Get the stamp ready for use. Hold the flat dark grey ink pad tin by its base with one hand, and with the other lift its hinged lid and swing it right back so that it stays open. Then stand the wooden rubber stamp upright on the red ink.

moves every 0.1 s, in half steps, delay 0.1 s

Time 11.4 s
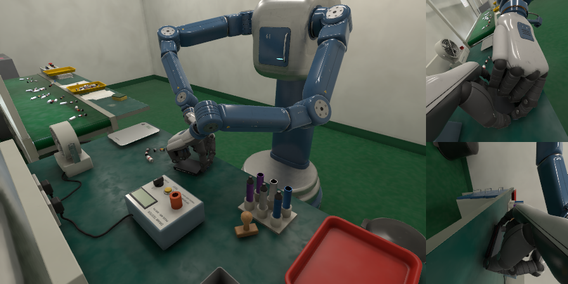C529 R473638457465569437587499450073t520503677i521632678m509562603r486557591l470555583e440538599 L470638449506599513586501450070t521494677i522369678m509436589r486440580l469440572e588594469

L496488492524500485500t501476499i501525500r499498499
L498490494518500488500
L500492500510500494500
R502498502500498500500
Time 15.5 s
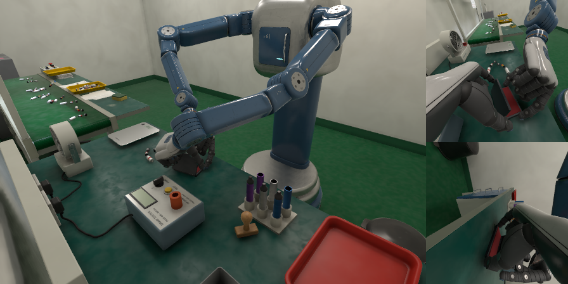C529 R473638456465569437587499451070t520505676i521630678m509564590r486561579l469559572e441537598 L467630443520591537587501450093t521511676i521356677m509437599r486442589l469444579e565568469

Lr500500503l501500502
L506496510494500504500t500499500m500500503r500500503l501500502
L512496520488500506500l501500502
L519498526484500508500m500500501r500501502l500500502
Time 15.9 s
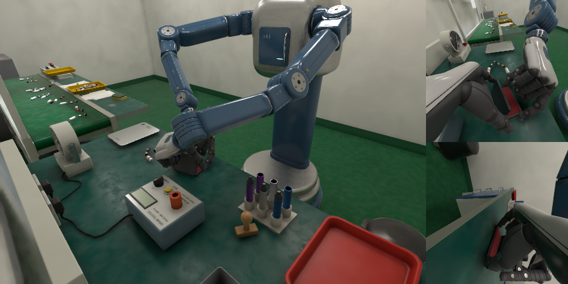C529 R473638456465569437587499451070t520505676i521630678m509564590r486561579l469559572e441537598 L468629444518593533587500450092t521510677i522356678m509438605r486442592l469443582e571575468

L517498526486500510500
L515498526486500510500l500501501
L517498530484500510500l501501501
L527500539478500514500
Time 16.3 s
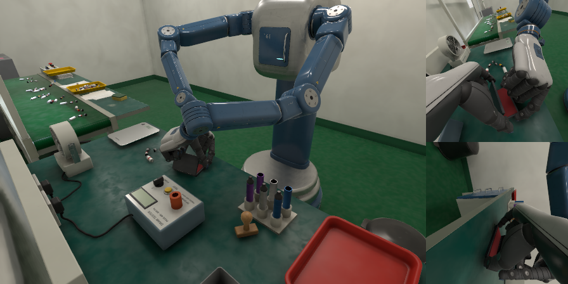C529 R473638456465569437587499451070t520505676i521630678m509564590r486561579l469559572e441537598 L470629448513596523587500450092t521510676i522356678m509438605r486443593l469444584e583588468

L535502539478500514500
L546502517484500510500
L546498487490502506500l500500501
L533496467494500506500
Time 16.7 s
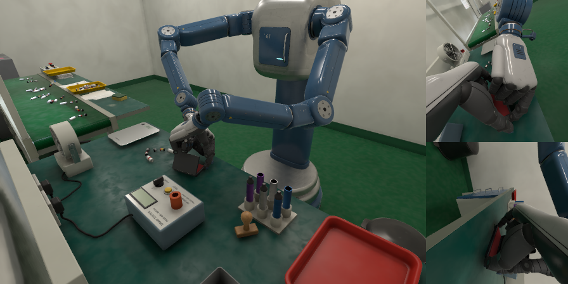C529 R473638456465569437587499451070t520505676i521630678m509564590r486561579l469559572e441537598 L478630452504600507587501450092t521510677i522356678m509438605r486443593l470444584e597598468

L511490458492500506500
L487480450486500508500
L471472443478500512500
L465478441472500515500
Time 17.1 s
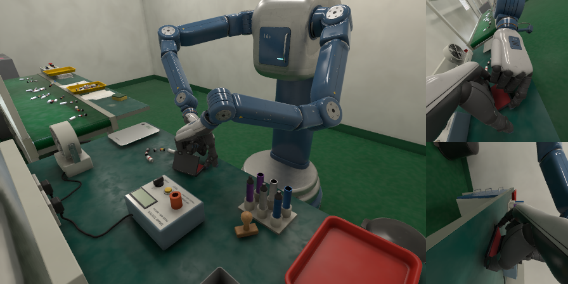C529 R473638456465569437587499451070t520505676i521630678m509564590r486561579l469559572e441537598 L476626441497600498587501450092t521510676i522356678m509438605r486443593l469444585e598595465

L467494443470500517500
L471516449470500519500
Rt504511501i501489501m500500499 L475532459472500519500
L481544470476500515500
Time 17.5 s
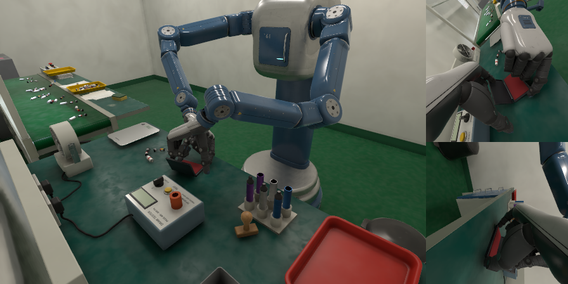C529 R473638456465569437587499451071t520505676i521630678m509564590r486561579l469559572e441537598 L469629429487597479586501450092t521510676i522356678m509438605r486443593l469444585e599595465

L488544480480500512500
L494536490486500510500
L498524498490500506500
L500512502
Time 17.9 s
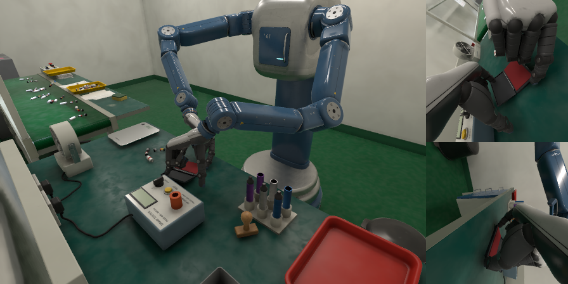C529 R473638456465569437587499451070t520505677i521630678m509564589r486561579l469559572e441537598 L467636425481593469586501450092t521510676i522356678m509438605r486443593l469444585e602599467

L500498502
L500476502
L500456502
L500442502
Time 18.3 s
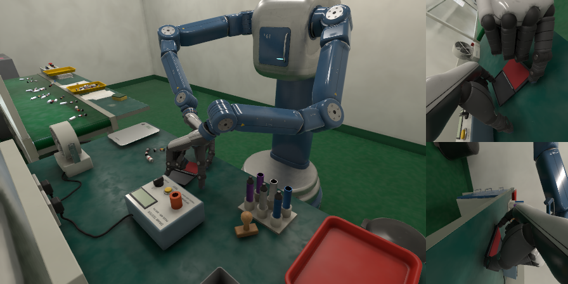C529 R473638456465569437587500451070t520505677i521630678m509564589r486561579l469559572e441537598 L467633425481593468586501450092t521510676i522356678m509438605r486443593l469444585e602598466

L502442502500500500500
L502454502
L502472500
L500486500
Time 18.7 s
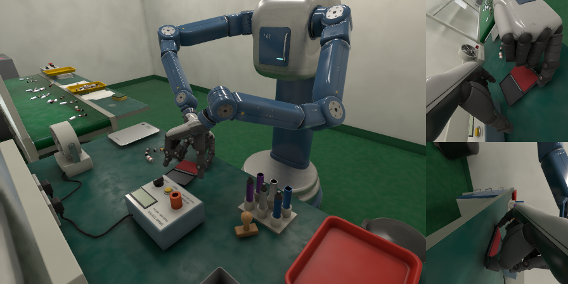C529 R473638456465569437587499451070t520505677i521630678m509564589r486561579l469559572e441537598 L467623425480593468586501450092t521510676i522356678m509438605r486443593l469444585e601595464

hold
hold
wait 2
L500498500
L498498500
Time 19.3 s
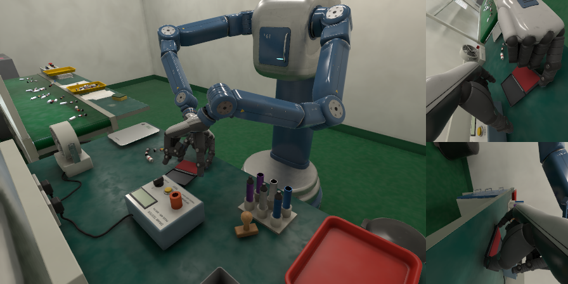C529 R473638456465569437587500451070t520505677i521630678m509564589r486561579l469559572e441537598 L467623425481593468586501450092t521510676i522356678m509438605r486443593l469444585e601595464

L498498500
hold
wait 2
Lt500501500i502499500m500500507
Lt500503500i506497500m498495532
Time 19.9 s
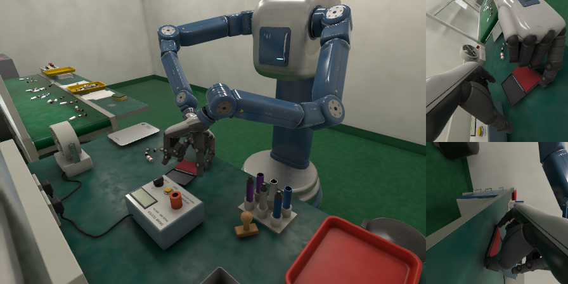C529 R473638456465569437587500451070t520505677i521630678m509564589r486561579l469559572e441537598 L467623425481593468586501450093t521511676i523356678m509439610r486443593l469444585e600595464

Lt501504499i509496500m498464561
Lt501504499i509496499m500431560
Li503497499m502420536
Li503498500m501456511
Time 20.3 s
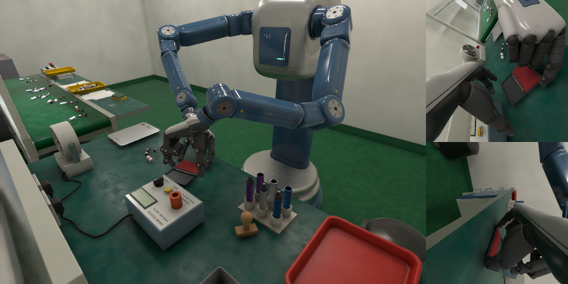C529 R473638456465569437587500451070t520505677i521630678m509564589r486561579l469559572e441537598 L467623425481593468586501450131t522516675i532352677m508374677r486443593l469444585e600595464

Lm501477501
hold
Rt502508501i501492501 L504494498t500498501i501502501m500502500
R500502500t500502500i500498500 L514480488t500495501i500504500m500510499
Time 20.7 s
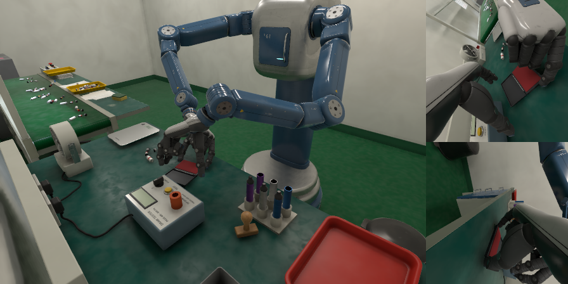C529 R473638456465569437587499451071t520505677i521630678m509564589r486561579l469559572e441537598 L467623425481593468586501450136t522515675i534353678m509353678r486443593l469444585e601595464

R500500500t500499500i500501500 L527464473500502500500t500492501i500507500m500511499
R500498500 L547446457500504500500t499490501i500509500m500509500
R502494502t500499500i500501500 L561436445502506500500t499489500i500509500m500509500
R506488510t500499500 L575430432502506498500i500510500m500510500
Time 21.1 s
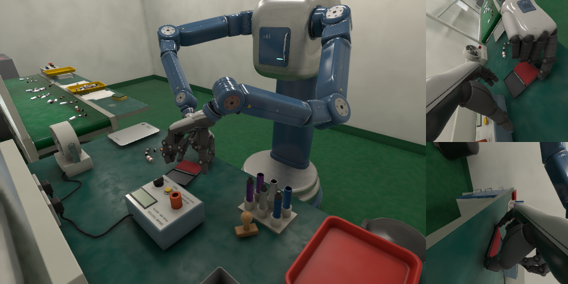C529 R473638456465569437587499451073t520503677i521632678m509564589r486561579l469559572e441536598 L477612415479593469585501447112t521501679i534365678m509369678r486443593l469444585e606591459

R510476520t500496500i500503500 L580430426502508498500i500510500m500511500
R513460534t501492500i500506500m500499505r500498503l500499502 L586436422502508498500t500498498i500510500m500511500
R513446546t501489500i500509500m500498510r501497509l500497507 L588442418502506498500t500495500i500510500m500511500
R505432558m499498512r500499507l500498505 L590452416502506496500t500491500i500511500m500511500
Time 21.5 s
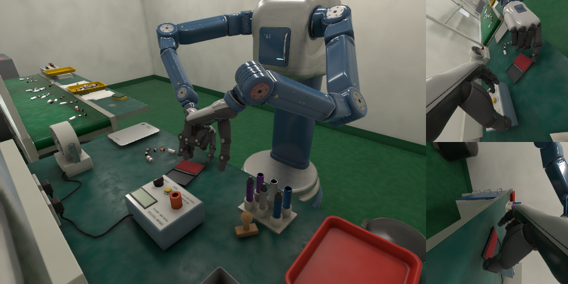C529 R475630463465569437587499451087t520493677i521641678m509562596r487558585l469557577e438533604 L495600399478593470582501443094t521497676i534379678m509383678r486443593l469444585e615583451

R495424564t501495500i501503500m499499510r500499504l502497505 L592462414502508496500t500490500i500511500m500505500
R484424568m500500506r499500503l502498504 L594476412502508496500t500489500i500505500m500505500
R474428571m500500504l502498504 L590492412502508496500t500489500i500505500
R460436573r500500503l500500503 L576518422502508496500t500489500i500504500
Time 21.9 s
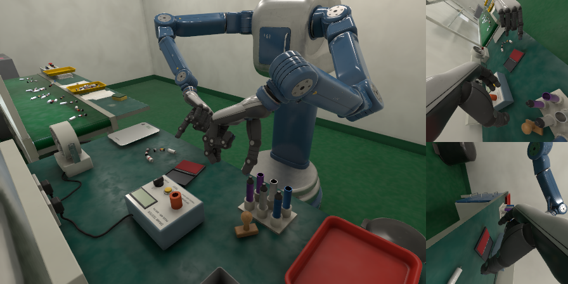C529 R472616475465569436587499451090t521490677i521642678m509562604r486558589l470555581e434519618 L511596383478594473579501438075t521485676i534387678m509389678r486443593l469444585e623576446

R452446573r500500503l500500502 L559536437500506498500t500497500m500502500l501500499
R450462569r500500503l500500502 L535552461i500501500m501500500l501500500
R451474561l500501502 L518552478t500499500
R459486551r500499502 L504540492i500501500m500501500
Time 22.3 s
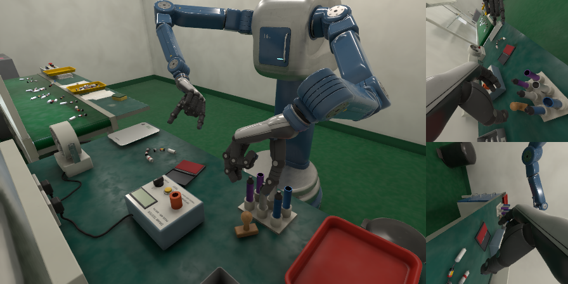C529 R461607490465569436587499451090t521490677i522642678m509561605r486558593l470555584e433506632 L520607373477594474577501436069t521480676i533390678m509390678r486443593l470444585e625575445

R465492539 L500526498t501493500i500503500m499503500r500499498l500500498
R475496529 L500512502t500498500i501500500m499500500r500500501l500501500
R482496518 Li500499500m500498500r500500501l500500501
Ll500500501
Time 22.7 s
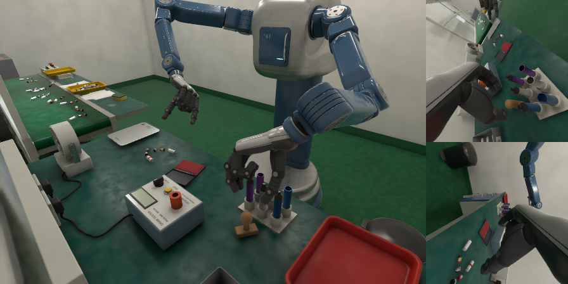C529 R456607495465569437587499451090t521490677i522642678m509561605r486557594l469556585e434501636 L520610373478594474577500436065t521477676i534391678m509391678r486443594l470445585e625576446

R498498504
hold
hold
hold
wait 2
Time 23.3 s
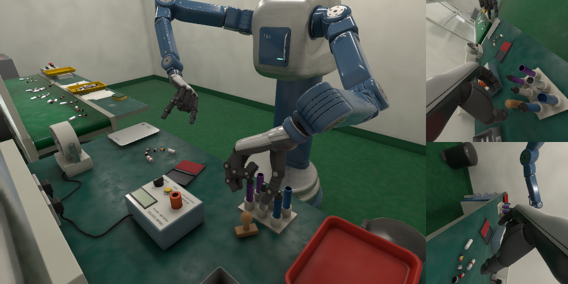C529 R456607495465570437587499451090t521490677i522642678m509561605r486557594l469556585e434500636 L520610373478594473577500436066t521477676i533390678m509390678r486443594l470445585e625576446

L500494504
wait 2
L502498502
Lt500499500
L500508500t500496500i500504500m500504500
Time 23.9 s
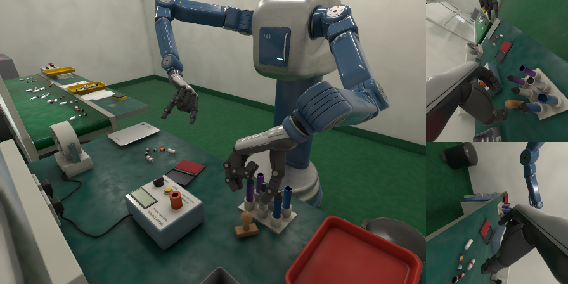C529 R456607495465570437587499451090t521490677i522642678m509561605r486557594l469556585e434500636 L520609373478594473577500436066t521477676i533390678m509390678r486443594l470445585e625576446

L496522494t500495500i500505500m500505500
L492538490t500495500i500505500
L488548486t500496500i500505500m500505500
L488548486500500500500t500496500
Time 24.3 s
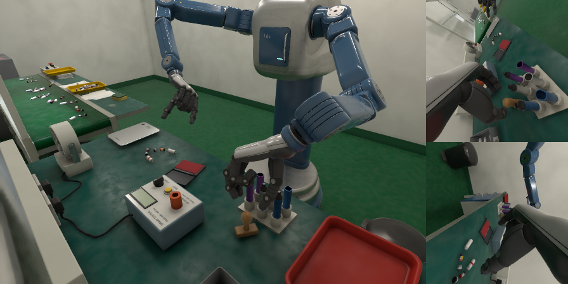C529 R456607495465570437587499451090t521490677i522642678m509561605r486557594l469556585e434500636 L519617371478594474577500436055t521472676i533396678m509395678r486443594l470445585e621577447

L490542490t500498500i500501500m500501500r500500499
L494530494t500494499i500503499m500503499r500500497l501500497
L496522496t500501500i501500500m500499500r499500500l501500500
L498510498t500497500i500502500m500502500r499500500l501500500
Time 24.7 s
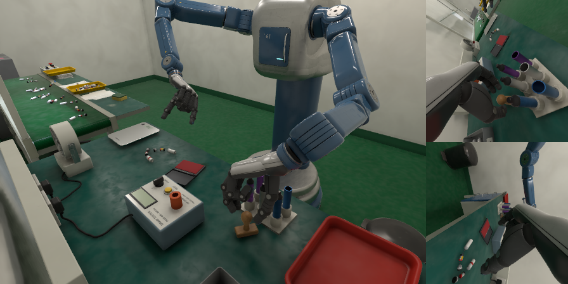C529 R456607495465570437587499451090t521490677i522642678m509561605r486557594l469556585e434500636 L517625368478594474577500436049t521468676i534399678m509398677r486443593l470445584e618577447

Lt500502501i500499501m500500501r500500502
hold
L502498504i500499500
hold
hold
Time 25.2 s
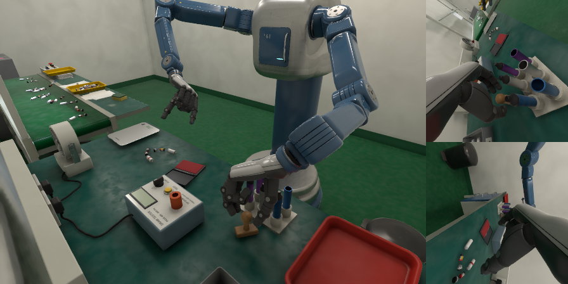C529 R456607495465570437587499451090t521490677i522642678m509561605r486557594l469556585e434500636 L517625368478594474577500436050t521469677i534398678m509398678r486443594l470445584e617577447

Lt500497500i500503500m500503500
Lt500493500i500506500m500506500
Lt500490500i500509500m500509500
Lt500489500i500510500m500510500
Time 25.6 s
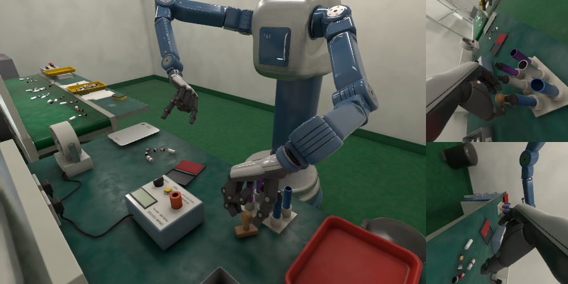C529 R456607495465570437587499451090t521490677i522642678m509561605r486557594l469556585e434500636 L517625368478594474577500436034t521461677i534406678m509406678r486443594l470445584e617577447

Lt500489500i500511500m500511500
Lt500499499i500501499m500501499
Lt500496498i499501499m500501499r500500498l500500499
Lt501491497i499503498m500501498r500500496l500500496
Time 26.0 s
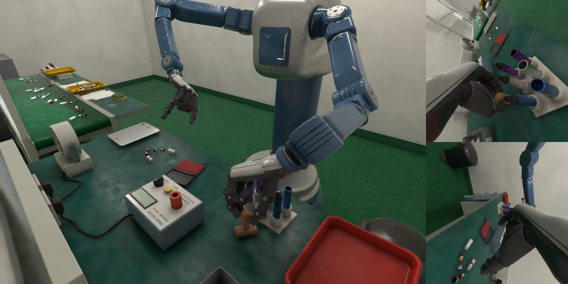C529 R456607495465570437587499451090t521490677i522642678m509561605r486557594l469556585e434500636 L517625368478594474577500436026t521457676i534409678m509411677r486443593l470445584e617577447

Lt501490498i499505499m500504499r500500496l501500496
Li499506499r500500496l501499496
Lt501492498i499507498m500503499r500500496l501499496
Lt501491498i499508498r500500496
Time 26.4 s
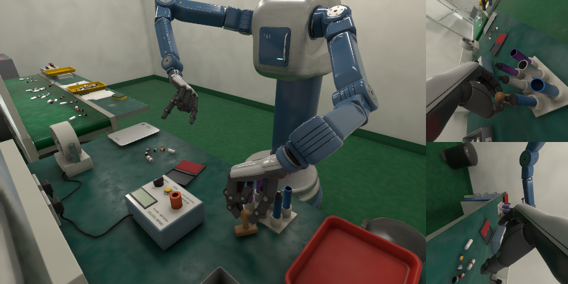C529 R456607495465570437587499451090t521490677i522642678m509561605r486557594l469556585e434500636 L517625368478594474577500436023t521455676i534409678m509413677r486443588l470444579e617577447

Lm500503499r500499496l500499497
L500494502r500499496l500499497
L500488502
L502480502r499499496l500499497
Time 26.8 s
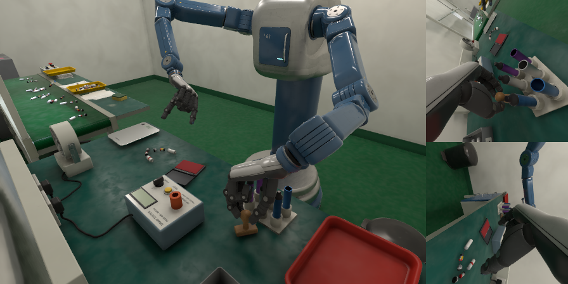C529 R456607495465570437587499451090t521490677i522642678m509561605r486557594l469556585e434500636 L517625368478594474577500436023t521456676i534410678m509414677r486443583l470443575e617577447

L502470504
L502464504
L500462502r500498499l500499499
L502468502
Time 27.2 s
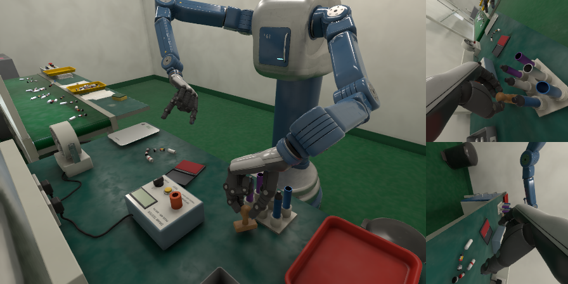C529 R456607495465570437587499451090t521490677i522642678m509561605r486557594l469556585e434500636 L517618368478594474577500436021t521455676i534410678m509414676r486441580l469441573e618575446

L500478502
Lt502491498r499498499
hold
hold
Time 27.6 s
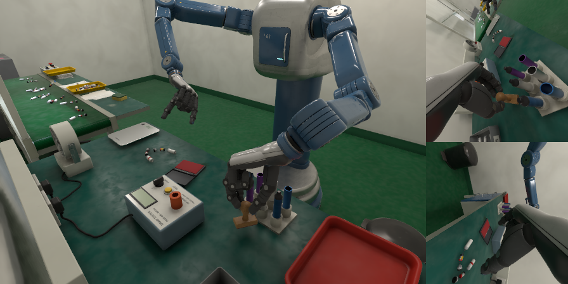C529 R456607495465570437587499451090t521490677i522642678m509561605r486557594l469556585e434500636 L517617368478594474577500436021t521455676i534410678m509414676r485439580l469441572e618574446

L490492518
L477486535
L459480553e486506506
R500498504 L449476565500502500500
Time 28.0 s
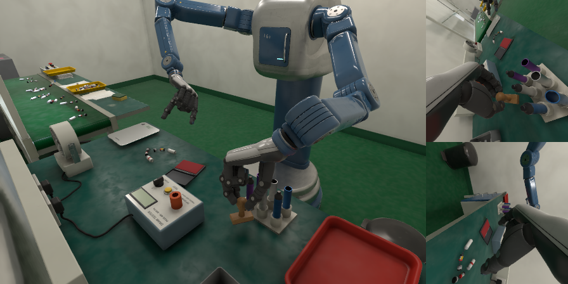C529 R456607495465570437587499451090t521490677i522642678m509561605r486557594l469556585e434500636 L512615373478594474577500436021t521455676i534410678m509414676r485439579l469441572e618576447

L446476577500510500500
L444478583502518498500
L446478587502522498500
L446478587502524500500
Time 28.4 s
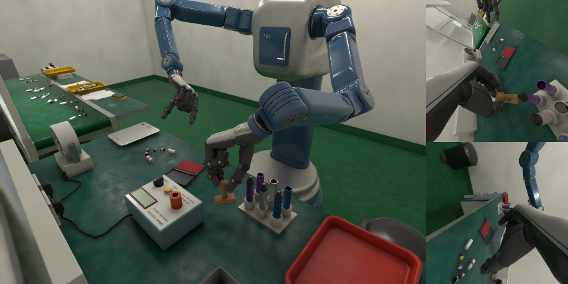C529 R456607495465570437587499451090t521490677i522642678m509561605r486557594l469556585e434500636 L499610392476594476569499427021t521455676i534410678m509414676r485439579l469441572e613578449

L450482589502524500500
L452482589504524500500
L454486591504524498500
L454490591502526500500
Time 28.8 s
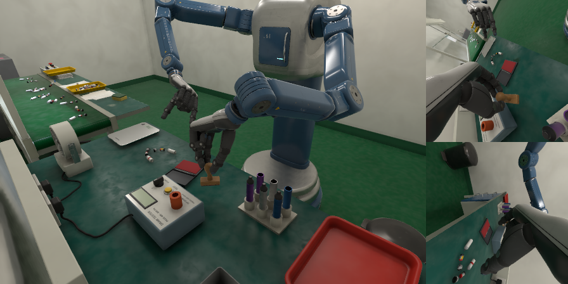C529 R456607495465570437587499451090t521490677i522642678m509561605r486557594l469556585e434500636 L488608410473595482555499417021t521455676i534410678m509414676r485439579l469441572e605579452

L456494591502526500500
L458496589502528500500
L462500589502528500500
L464506585502530502500
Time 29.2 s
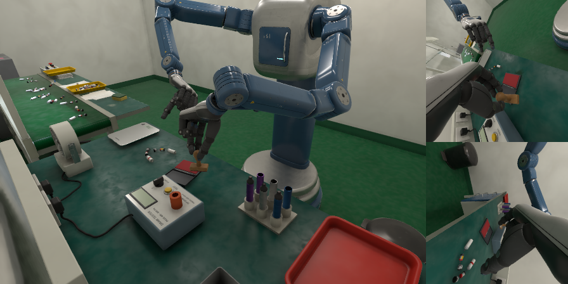C529 R456607495465570437587499451090t521490677i522642678m509561605r486557594l469556585e434500636 L480608426470595487540500408021t521455676i534410678m509414676r485439579l469441572e597580455

L470512579502530502500
L472518573500532502500
L479520558500530502500
L483522548500528502500
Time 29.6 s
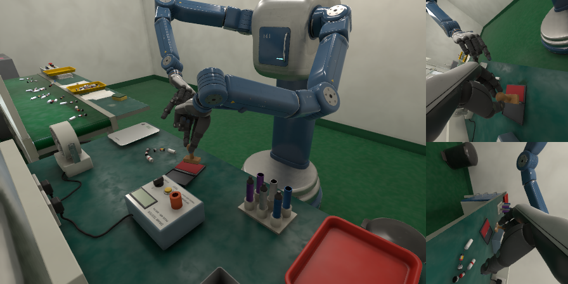C529 R456607495465570437587499451090t521490677i522642678m509561605r486557594l469556585e434500636 L473611441467594493519500402021t521455676i534410678m509414676r485439579l469441572e590581460

L489526536502518502500
L491532532
L496534520
L498530512500500500500
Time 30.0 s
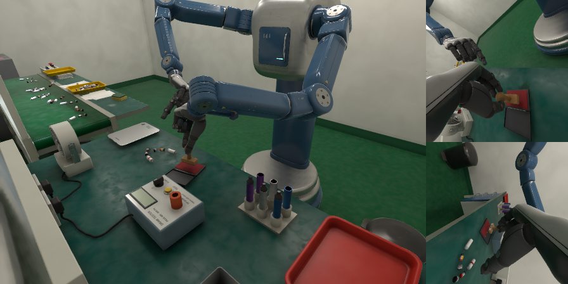C529 R456607495465570437587499451090t521490677i522642678m509561605r486557594l469556585e434500636 L470618448466594497511500401021t521455676i534410678m509414677r485439579l469441572e587584463

L502522506t502491498i499508498m500503499
L502516504
L502510502
L502506500
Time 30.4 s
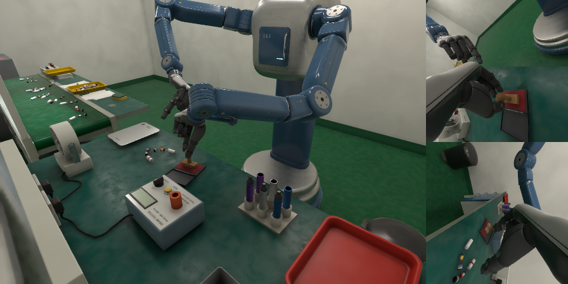C529 R456607495465570437587499451090t521490677i522642678m509561605r486557594l469556585e434500636 L470622448466594497511500401021t521455676i534410678m509415676r485439579l469441572e587585463

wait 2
Lt501495499i499504499m500501500
Lt501500500i500501500m500501500
Lt500501500i500499500m500499500
hold
Lt500501500i500499500m500498500
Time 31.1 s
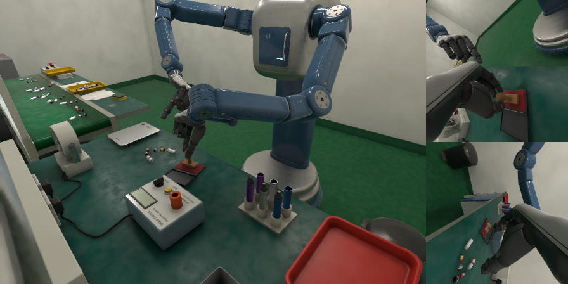C529 R456607495465570437587499451090t521490677i522642678m509561605r486557594l469556585e434500636 L470622448466594497511500401023t521456677i534409678m509414677r485439579l469441572e587585464

Lt500501500i500499500m500498500
Lt500505500i500495500m500494500r500500501l500500501
Lt501510500i500491500m500488501r500501502l500500504
Lt501511500i500489500m500486501r500503509l501503507
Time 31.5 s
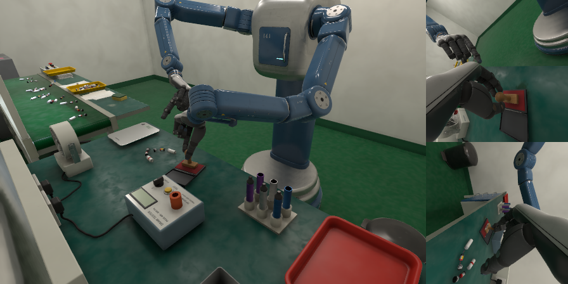C529 R456607495465570437587499451090t521490677i522642678m509561605r486557594l469556585e434500636 L470623448466594497511500401031t521460677i534406678m509410677r485439580l468441573e587586464

Lt500511500i500489500m500487501r500502506l501502504
Lt500510500i500490500m500489500r501504506l501502507
Lt500511500i499489500m500490500r501502505l501501505
Lt500510500i499491500m500491500l501502504
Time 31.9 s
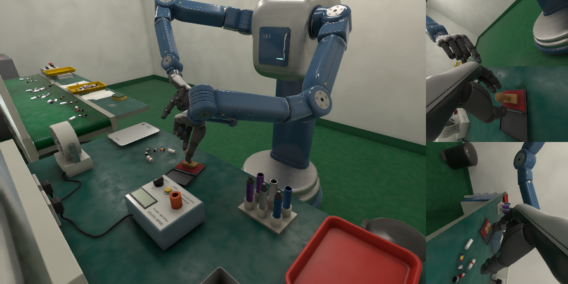C529 R456607495465570437587499451090t521490677i522642678m509561605r486557594l469556585e434500636 L470623448466594497511500401060t521473677i534392678m509393678r486444588l469444581e587585464

Li500495500l501500502
Li500499500r499499502l501500502
hold
Lr500499502
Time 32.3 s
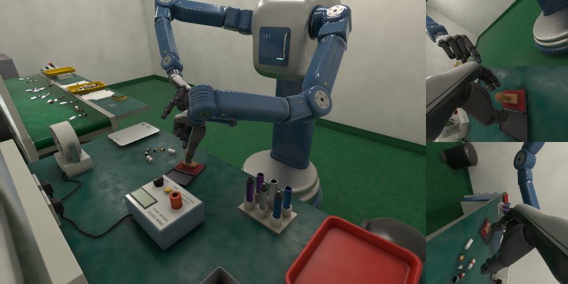C529 R456607495465570437587499451090t521490677i522642678m509561605r486557594l469556585e434500636 L470623448466594497511500401075t521482677i533385678m509386678r486443593l470444585e587585464

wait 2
L504496502
L504492502
L508484502
L512470502
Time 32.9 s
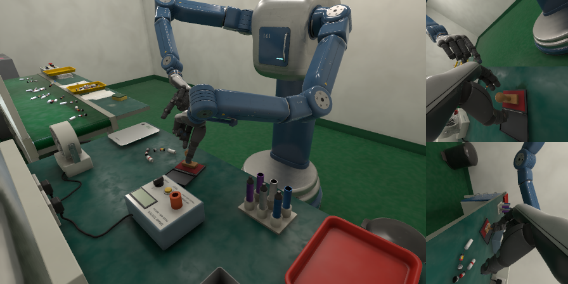C529 R456607495465570437587499451090t521490677i522642678m509561605r486557594l469556585e434500636 L471622448466594496511500401075t521482677i533385678m509386678r486443594l470444585e588585463

L516454502e504484486
L520438502
L524422501
L524412501500500500500
